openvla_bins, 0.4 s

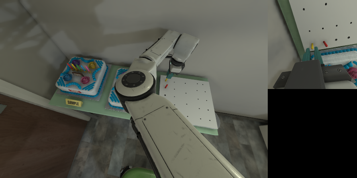R 224 -87 609, 0 44 90, -18 88 -43, 16. Base. Head 10 64. Camera 579, 0 -44 -90

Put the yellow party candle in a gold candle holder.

127 139 153 128 128 128 44 128 128 128 128 128
